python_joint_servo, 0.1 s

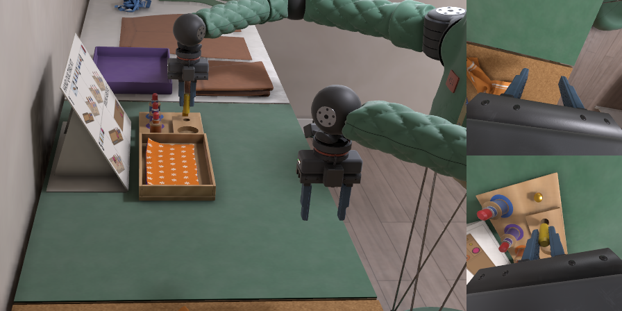R joints 84 61 -85 103 87 -91 -41, 767 -389 85, 0 -1 -100, -99 11 0, 18. L joints 100 73 -93 118 -85 94 -52, 650 429 182, 0 0 -100, -99 11 0, 59. Torso joints 571. Camera 1134 1622 891, -22 -88 -43, -97 22 6
right.servo_j([1.471, 1.063, -1.481, 1.804, 1.514, -1.583, -0.717])
right.gripper.move(0.018)
left.servo_j([1.749, 1.280, -1.625, 2.051, -1.476, 1.642, -0.911])
left.gripper.move(0.059)
torso.move(0.571)

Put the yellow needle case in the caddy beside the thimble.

right.servo_j([1.462, 1.063, -1.483, 1.805, 1.507, -1.574, -0.717])
right.gripper.move(0.013)
